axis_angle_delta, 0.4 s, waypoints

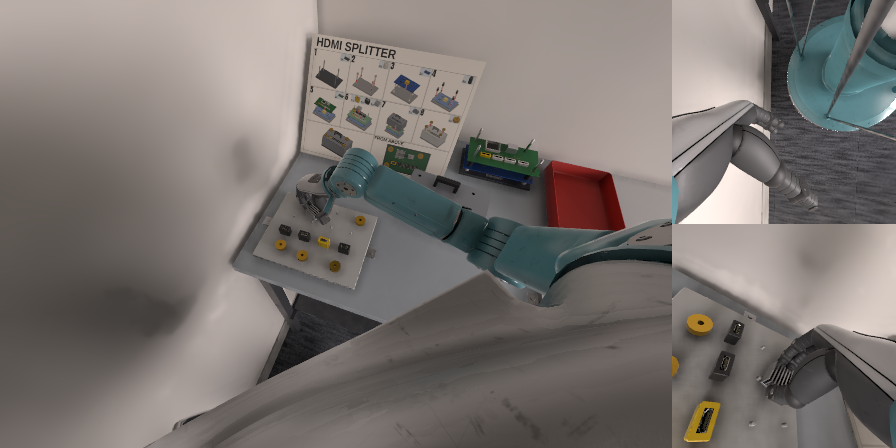R 485 -151 880, 0 0 -100, 93 36 0, 28, tips 16 25 124, 21 68 125, 4 68 125. L -22 257 596, -71 0 -70, -70 3 71, 96, tips 15 12 123, 21 -106 124, 4 -106 125. Base. Head -26 57. Camera 106 -30 1430, 49 -23 -84, -43 -90 0

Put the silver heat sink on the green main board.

right position: -0.6 -0.7 3.9; rotation: 0.01 0.01 -1.00 2.0; gripper: 1.2; thumb: 0.1 1.8 -0.5; index: -0.1 -1.1 -0.3; middle: 0.0 -0.6 -0.2
base: 0.0 0.0 0.0
head: 0.1 0.0
